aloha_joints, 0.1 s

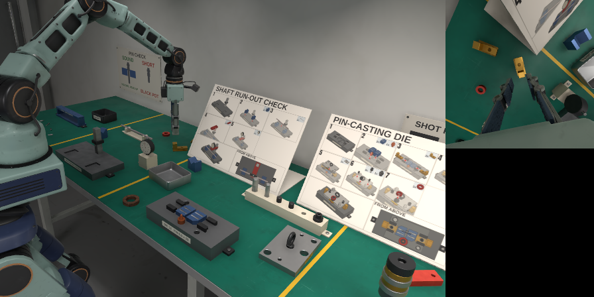R joints -31 52 -26 78 24 57 29, 604 150 95, -1 -1 -100, -49 -87 1, 36. Torso joints 369. Base. Camera -123 -914 601, 62 66 -42, 75 -67 5
[-0.536, 0.903, -0.454, 1.353, 0.413, 0.990, 0.511, 0.26, 0.369, 0.000, 0.000, 0.000]

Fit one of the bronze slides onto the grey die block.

[-0.530, 0.924, -0.439, 1.374, 0.425, 0.933, 0.498, 0.26, 0.369, 0.000, 0.000, 0.000]
